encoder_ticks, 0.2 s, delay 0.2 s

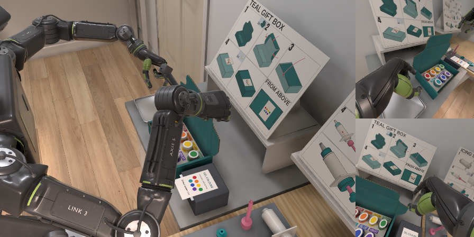R joints 68 39 -44 105 47 -80 56, 583 -143 280, 23 30 -92, 97 -4 23, 17, tips 15 25 125, 15 69 125, 6 44 74, -10 40 66, -21 39 60. L joints 67 61 -73 88 126 -43 -1, 529 204 152, -19 -69 -70, -94 32 -6, 24, tips 15 -20 124, 15 -74 126, 7 -43 74, -10 -40 66, -21 -39 60. Torso joints 357. Base. Camera 227 -794 951, 26 68 -68, 93 -36 -1
2820,2489,1543,3246,2588,1139,2680,17,15,25,125,15,69,125,6,44,74,-10,40,66,-21,39,60,2815,2746,1213,3049,3477,1555,2038,24,15,-20,124,15,-74,126,7,-43,74,-10,-40,66,-21,-39,60,357,0,0,2048

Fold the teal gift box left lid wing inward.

2892,2331,1428,3187,2433,1070,2710,17,15,25,125,15,69,125,6,44,74,-10,40,66,-21,39,60,2840,2607,1213,2835,3543,1532,2049,24,15,-20,124,15,-73,125,7,-43,74,-10,-40,66,-21,-39,60,357,0,0,2048
